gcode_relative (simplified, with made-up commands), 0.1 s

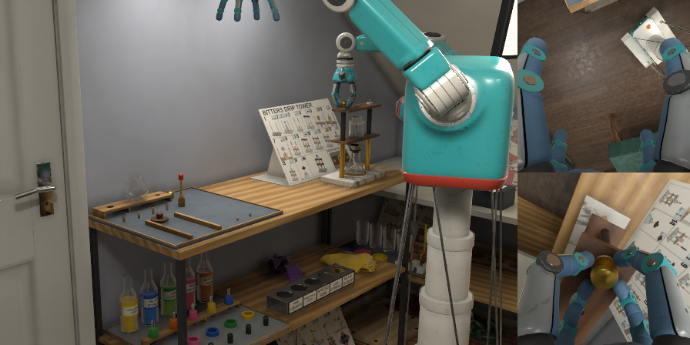R 409 -539 1154, -1 2 -100, 76 -66 -2, 31, tips 0 -22 123, 22 0 124, 0 22 123, -23 0 123. L 504 240 1467, 0 0 -100, 0 -100 0, 126, tips 0 73 123, 73 0 123, 0 -73 123, -73 0 123. Base. Camera -51 1853 1493, 30 -92 -24, -95 -31 0

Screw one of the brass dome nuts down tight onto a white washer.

T1 G91 G1 X0.0 Y0.0 Z0.5 A-0.1 B0.1 C12.0 S22.5
T1 M100 (thumb) 0.0 1.0 0.0
T1 M100 (index) -1.0 0.0 0.0
T1 M100 (ring) 1.0 0.0 0.0
